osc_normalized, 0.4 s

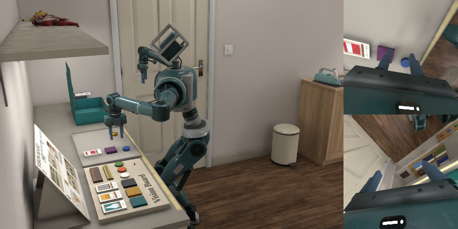R 280 -360 204, 0 0 -100, 0 100 0, 110. L 327 386 68, 0 0 -100, -88 -48 0, 46. Base. Camera -95 2038 767, 7 -94 -33, -100 -7 -2

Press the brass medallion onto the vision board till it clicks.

[0.000, 0.000, 0.000, 0.000, 0.000, 0.000, -1.00, 0.183, -0.609, -0.015, 0.013, 0.002, 0.032, 0.17, 0.000, 0.000, 0.000]
